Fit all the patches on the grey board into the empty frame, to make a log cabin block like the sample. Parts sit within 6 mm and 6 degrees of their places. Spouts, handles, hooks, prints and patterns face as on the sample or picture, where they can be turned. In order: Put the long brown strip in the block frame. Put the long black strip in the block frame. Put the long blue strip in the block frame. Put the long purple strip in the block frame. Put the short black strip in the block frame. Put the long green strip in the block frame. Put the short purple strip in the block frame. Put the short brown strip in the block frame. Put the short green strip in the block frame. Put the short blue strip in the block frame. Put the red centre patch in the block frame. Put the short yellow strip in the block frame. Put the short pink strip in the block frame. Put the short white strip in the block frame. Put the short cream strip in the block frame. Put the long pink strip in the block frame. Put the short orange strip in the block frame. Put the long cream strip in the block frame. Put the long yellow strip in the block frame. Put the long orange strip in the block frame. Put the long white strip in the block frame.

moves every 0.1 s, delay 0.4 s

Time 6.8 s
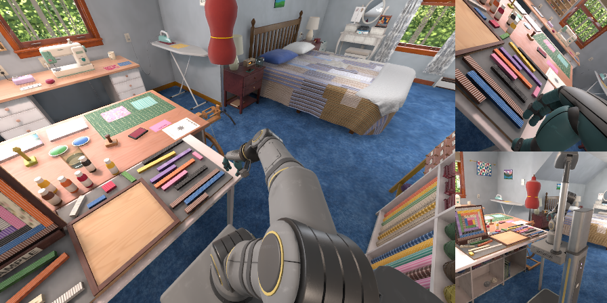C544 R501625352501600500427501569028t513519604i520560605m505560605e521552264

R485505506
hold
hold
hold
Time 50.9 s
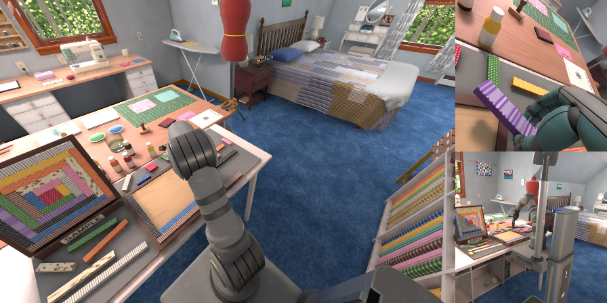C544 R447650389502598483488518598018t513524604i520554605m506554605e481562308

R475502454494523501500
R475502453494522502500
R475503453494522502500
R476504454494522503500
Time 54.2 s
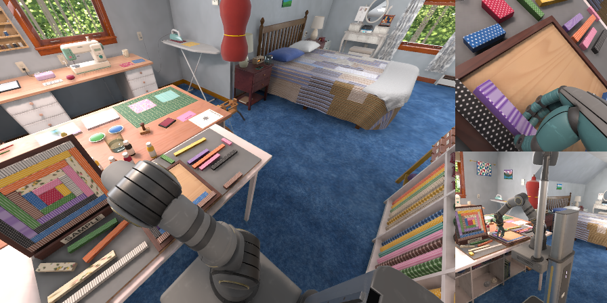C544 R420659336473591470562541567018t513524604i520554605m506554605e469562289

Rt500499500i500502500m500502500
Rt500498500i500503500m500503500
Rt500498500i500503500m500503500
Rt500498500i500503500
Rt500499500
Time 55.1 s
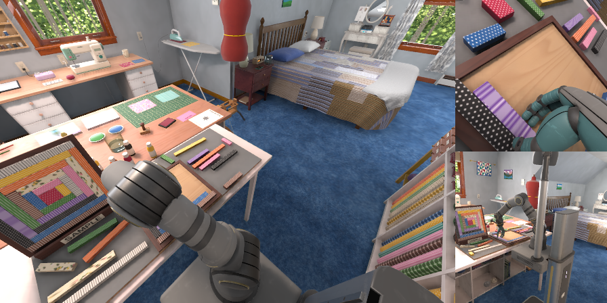C544 R420659336473591470562541567026t513520604i520558605m506558605e469562289

R502478504500498499500m500501500
R506481510501494499500i500499500
R512488520502488498500t500499500i499499500
R519492529504483497500
R525495537505479497500
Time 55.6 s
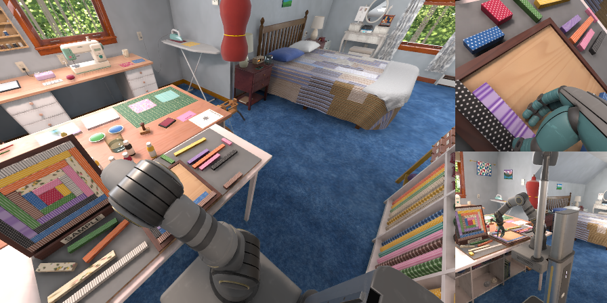C544 R420655336473591470561541568027t513520604i521560606m506559605e471561288

R531496542505478497500
R534496545505478498500
R536496545506478498500
R538497544506478498500
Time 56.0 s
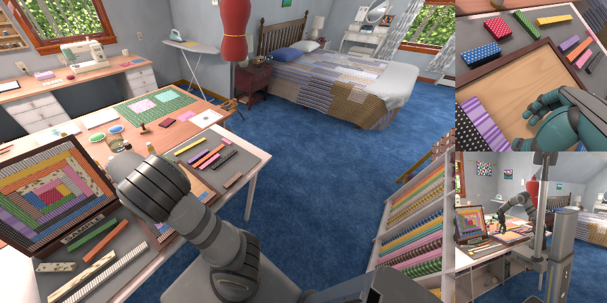C544 R426651345482593469549536580028t513519604i520560606m506559605e474559290

R539497542506478499500
R540498541506478499500
R540498540506478500500
R541499539507478500500
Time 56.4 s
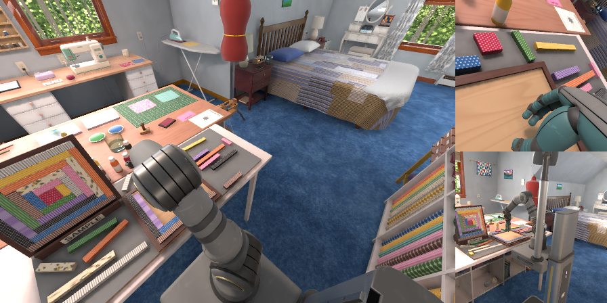C544 R439650361493596472525529592028t513519604i520560606m506559605e479558295

R543499538507478500500
R544500536506478500500
R546501535506478501500
R547502534506478502500
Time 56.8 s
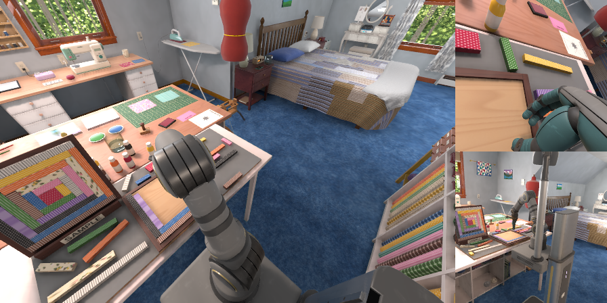C544 R454650376500598478498522598028t513519604i520560606m506559605e486557300

R548502533506478502500
R549502532506478502500
R551503531506478503500
R550503528505478503500
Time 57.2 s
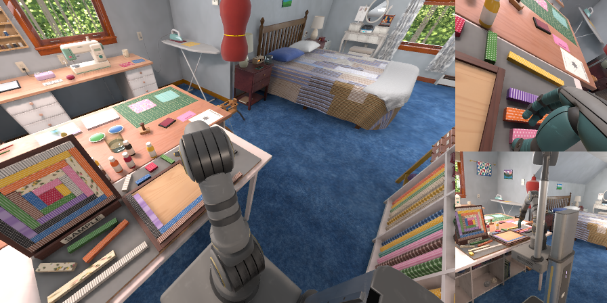C544 R470650389504599486471514595028t513519604i520560606m506559605e496557308

R548503525505478504500
R540506520505479503500
R532512516504483503500
R520514510503488502500
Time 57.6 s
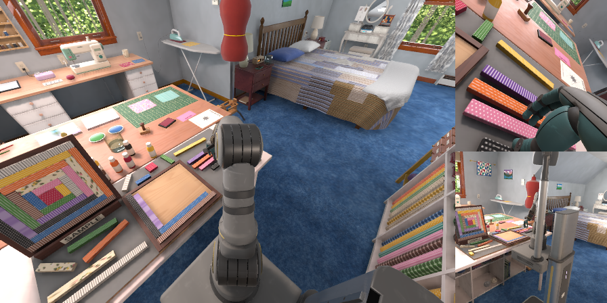C544 R488651400503600494446507584028t513519604i520560606m506559605e511561317

hold
hold
R500500500
hold
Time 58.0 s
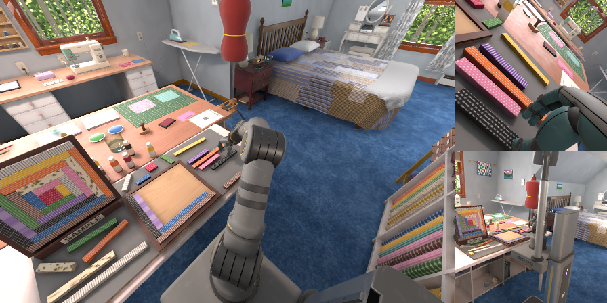C544 R500655407500600499429501570028t513519604i520560606m506559605e523569323

hold
hold
hold
R499500499
hold
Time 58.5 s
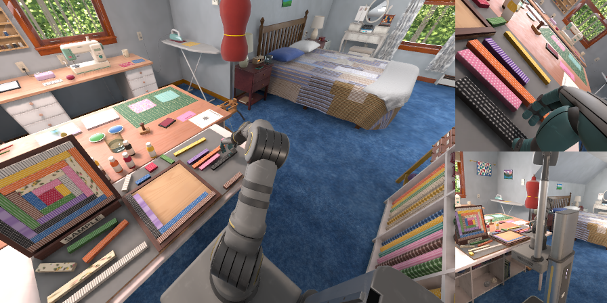C544 R501655407500600500428500569028t513519604i520560606m506559605e524570323

hold
R499500500
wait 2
R499506500
R498511499500499500500
R498515499
R499514500
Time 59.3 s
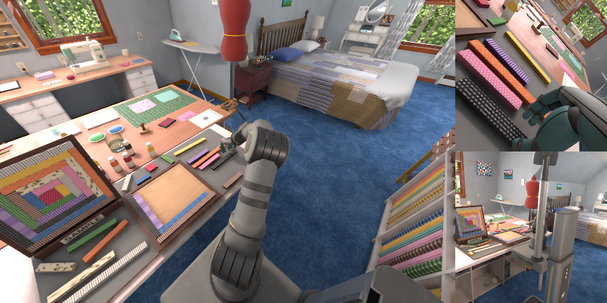C544 R501656407500600500428500569028t513519604i520560606m506559605e524570323

R500511500
R500507500
R499504500
hold
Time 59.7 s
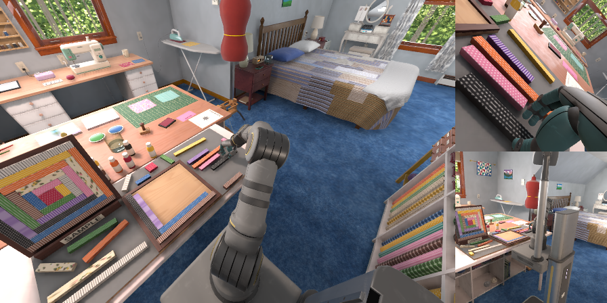C544 R500660406500600500427500568028t513519604i520560606m506559605e525572325

hold
hold
R500500500t500502500i500496500m500497500
R500501500t500504500i500494500m500495500
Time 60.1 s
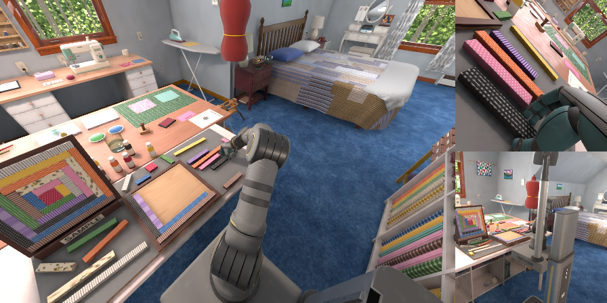C544 R500662406500600500427500568028t513519604i520560606m506559605e525573325

Ri500494500m500495500
Rt500504501m500495500
Rt501500500m499499499
R500498500t500504499i500496499m499498499
R500489500t501509497i499495498m499497498
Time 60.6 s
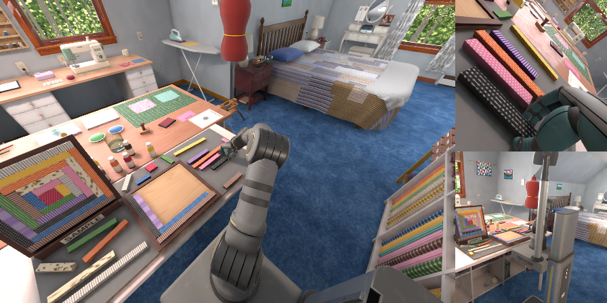C544 R500662406500600500427500568021t513522604i520555606m506555605e525573326

R499478499t501511497i499494498m500496498
R495472494499500499500
R490472487497500497500t501510497i499493498m500495499
R484480477496500496500
R478488468495500495500
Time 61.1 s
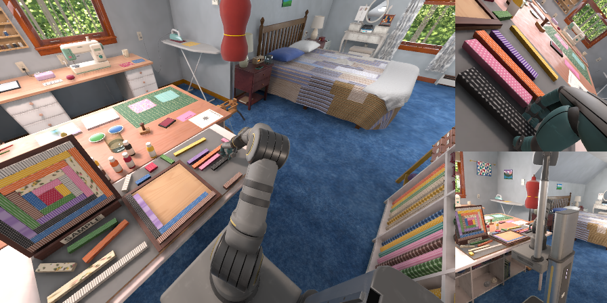C544 R500660406500600500427500568018t513523604i520553605m505554605e525571324

R472494459495500494500
R468495454494500494500
R467496452494500494500
R467497451494500494500
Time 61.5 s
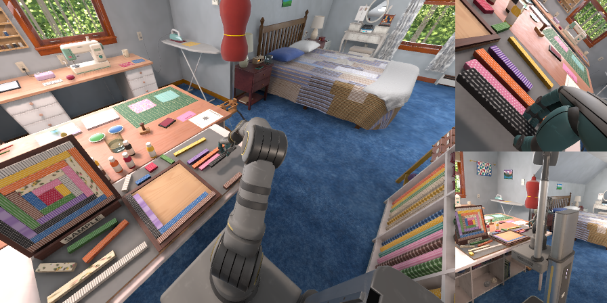C544 R497652401503600497427505568018t513523604i520553605m505553605e519563318

R467498452494500494500
R467499452494500495500
R467501452494500495500
R467502452494499494500
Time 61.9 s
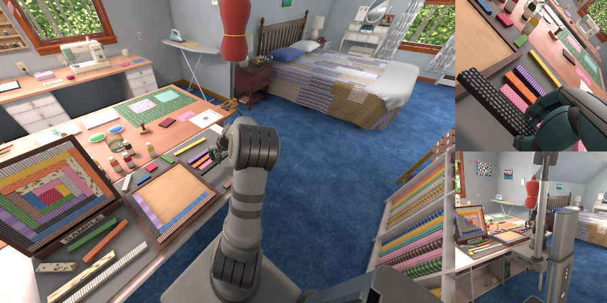C544 R486650384511599490428515568018t513523604i520553605m505553605e511556307

R467503451494499494500
R468504452494500494500
R470504455494500495500t500511498
R473505460494500495500
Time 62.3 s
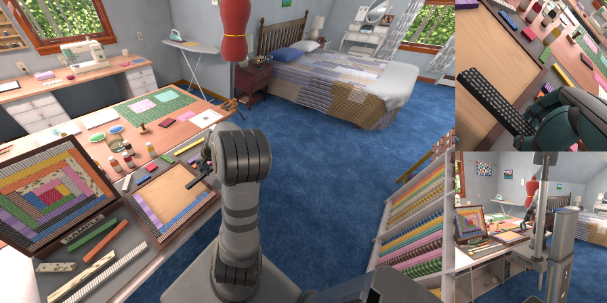C544 R474650366518597484429524567018t513523604i520553605m505553605e505552297

R478506469495500495500
R484507478496500496500
R492505489
R497503496
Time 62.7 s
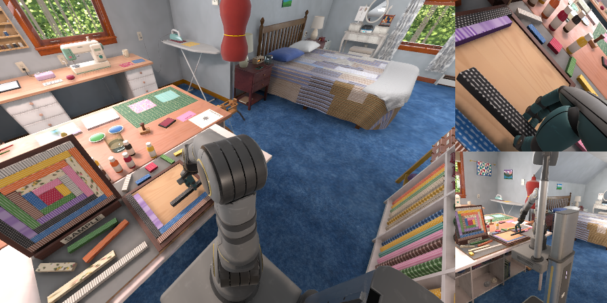C544 R463651348525594477431534564018t513523604i520553605m505553605e502550291

R499501500499500500500
hold
hold
hold
